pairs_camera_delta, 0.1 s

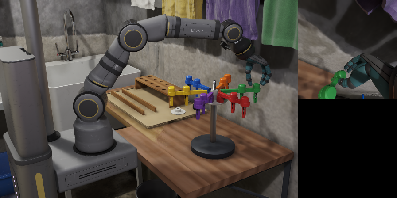R 371 -58 1226, 5 93 37, 98 -11 14, 29, tips 13 18 105, 18 60 106, 3 60 105. Base. Camera 632, -3 -94 -34

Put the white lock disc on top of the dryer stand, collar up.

position x=-1 y=-18 z=-6 grip=+1 thumb thumb_x=+0 thumb_y=+0 thumb_z=+0 middle middle_x=+0 middle_y=+0 middle_z=+0
